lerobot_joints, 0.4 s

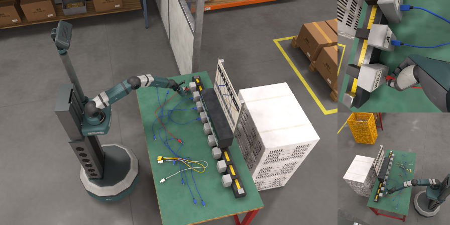R joints -27 70 57 18 134, 767 371 37, 52 75 -41, 16 -56 -81, 1, tips 16 36 124, 16 58 125, 6 45 62. Torso joints 628. Base. Camera 541 -1259 1874, 2 60 -80, 100 -7 -2
{"j1.pos": -26.7, "j2.pos": 70.1, "j3.pos": 56.9, "j4.pos": 18.0, "j5.pos": 134.3, "grip.pos": 1, "thumb_x.pos": 16.4, "thumb_y.pos": 35.8, "thumb_z.pos": 124.4, "index_x.pos": 15.9, "index_y.pos": 57.8, "index_z.pos": 125.1, "middle_x.pos": 5.9, "middle_y.pos": 45.1, "middle_z.pos": 62.0, "t1.pos": 628.4, "forward.pos": 0.0, "left.pos": 0.0, "turn_left.pos": 0.0}

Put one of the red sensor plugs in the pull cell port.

{"j1.pos": -26.6, "j2.pos": 73.0, "j3.pos": 50.4, "j4.pos": 20.9, "j5.pos": 134.3, "grip.pos": 0, "thumb_x.pos": 19.9, "thumb_y.pos": 71.9, "thumb_z.pos": 105.4, "index_x.pos": 23.0, "index_y.pos": 23.8, "index_z.pos": 106.2, "middle_x.pos": 5.8, "middle_y.pos": 45.1, "middle_z.pos": 62.2, "t1.pos": 628.4, "forward.pos": 0.1, "left.pos": 0.0, "turn_left.pos": 0.0}
